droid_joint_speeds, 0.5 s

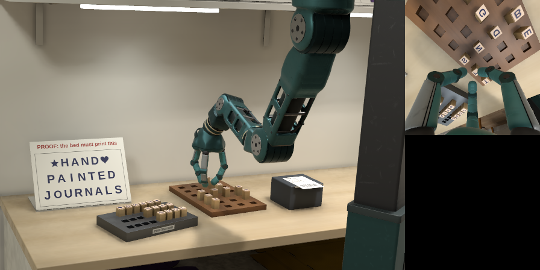R joints 33 24 83 17 -71 155, 513 -245 83, 0 1 -100, -99 14 0, 25, tips 0 -21 152, 18 10 153, -18 10 153. Torso joints 751. Base. Camera -545 1348 649, 55 -81 -22, -82 -57 5

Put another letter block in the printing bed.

[0.07, 0.14, -0.28, -0.29, 0.21, 0.44, 0.83, 0.000, 0.000, 0.000, 0.000, 0.000, 0.000, 0.000, 0.000, 0.000, 0.000, 0.000, 0.000, 0.000]
